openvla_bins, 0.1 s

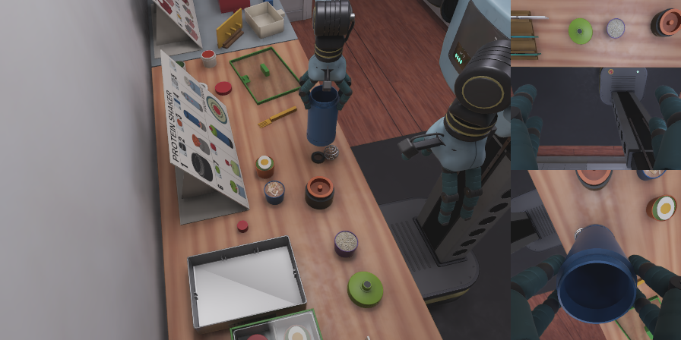R 170 -174 923, 8 59 80, -99 -4 13, 59, tips 20 -37 130, 19 38 131, -19 39 131, -19 -37 131. L 301 19 625, 7 59 80, -20 -78 60, 112, tips 19 66 131, 19 -66 131, -19 -66 131, -19 66 131. Base. Camera 877, -8 -60 -80

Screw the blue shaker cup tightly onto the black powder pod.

127 136 121 126 121 116 100 128 128 128 128 128 128 128 128 128 128 128 128 128 128 128 128 128 128 255 128 128 128 128 128 128 128 128 128 128 128 128 128 128 128
